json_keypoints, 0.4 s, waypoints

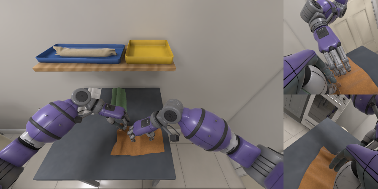R 380 -2 61, 0 0 -100, 0 100 0, 63, tips 15 7 124, 21 84 125, 4 87 125, -13 87 122. L 427 91 87, -14 -24 -96, -4 97 -24, 0, tips 16 -42 123, 21 -56 125, 5 -55 125, -13 -52 122. Base. Head 0 45. Camera 166 0 561, 71 0 -70, 0 -100 0
{"right": {"points": [380.3, -2.1, 180.5, 380.2, -43.8, 60.6, 380.4, 39.3, 60.5], "thumb": [14.9, 7.4, 124.2], "index": [20.6, 84.1, 125.1], "middle": [3.8, 86.9, 125.0], "ring": [-12.5, 87.0, 121.9]}, "left": {"points": [443.3, 120.6, 202.0, 426.6, 101.2, 84.3, 427.4, 81.8, 89.1], "thumb": [15.9, -42.4, 122.5], "index": [21.2, -56.1, 124.6], "middle": [4.6, -54.6, 124.5], "ring": [-12.5, -52.1, 121.8]}, "base": [0.0, 0.0, 0.000], "head": [-0.001, 0.780]}

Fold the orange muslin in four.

{"right": {"points": [405.3, -34.3, 179.9, 405.1, -68.9, 60.0, 405.3, -0.5, 59.7], "thumb": [14.9, 14.3, 124.2], "index": [20.6, 77.2, 125.1], "middle": [3.8, 78.8, 125.0], "ring": [-12.5, 79.1, 121.9]}, "left": {"thumb": [16.8, -54.1, 117.7], "index": [20.6, -48.2, 121.7], "middle": [4.7, -52.1, 123.3], "ring": [-12.5, -52.5, 121.7]}}
